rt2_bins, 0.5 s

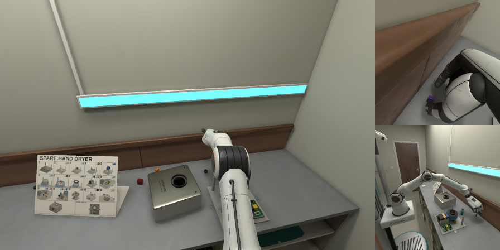R 833 -306 68, 28 -2 -96, 14 -99 6, 22, tips 21 36 177, 22 97 178, 9 62 105, -14 57 94, -30 55 85. Base. Camera 31 134 776, 86 -21 -47, -24 -97 0

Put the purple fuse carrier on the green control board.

0 130 123 111 128 128 117 215 128 128 128 128 128 128 128 128 128 128 128 128 128 128 128 128 128 128
